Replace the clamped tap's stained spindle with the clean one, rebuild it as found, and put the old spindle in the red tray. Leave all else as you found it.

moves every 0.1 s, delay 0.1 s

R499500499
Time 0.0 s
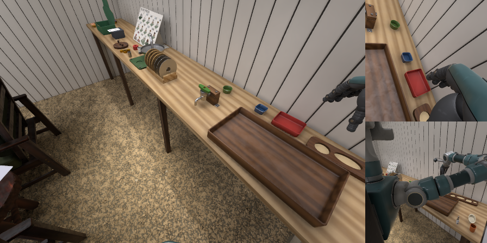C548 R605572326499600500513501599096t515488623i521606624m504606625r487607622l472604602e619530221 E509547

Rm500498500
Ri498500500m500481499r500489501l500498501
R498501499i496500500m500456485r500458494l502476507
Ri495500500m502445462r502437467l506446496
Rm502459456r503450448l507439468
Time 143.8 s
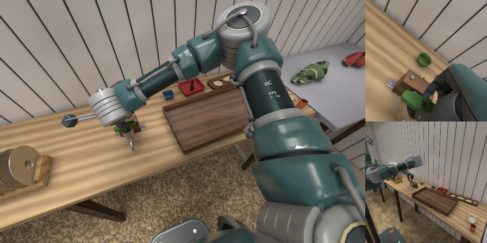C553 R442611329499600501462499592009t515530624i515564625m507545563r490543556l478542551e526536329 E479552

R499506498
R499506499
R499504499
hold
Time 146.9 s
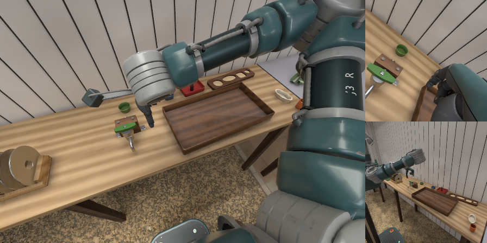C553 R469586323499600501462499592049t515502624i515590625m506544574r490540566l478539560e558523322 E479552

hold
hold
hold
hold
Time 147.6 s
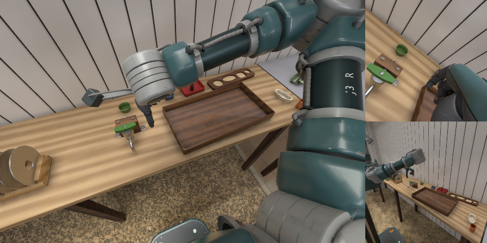C553 R469586324499600501462499592049t515502624i515590625m506544574r490540566l478539560e558523322 E479552

done
